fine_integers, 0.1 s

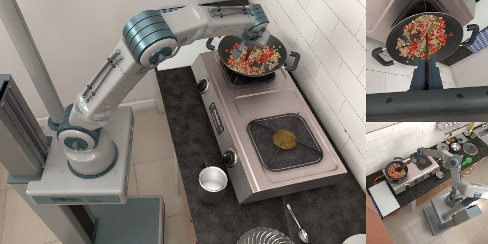R 588 335 351, 15 56 -82, -88 45 15, 4. Base. Camera 353 -588 1100, 0 61 -79, 100 -1 -1
58802,33474,35148,-13261,22909,5949,432,0,0,0

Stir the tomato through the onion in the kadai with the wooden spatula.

58868,33432,35133,-13239,22920,5966,0,-5,0,5
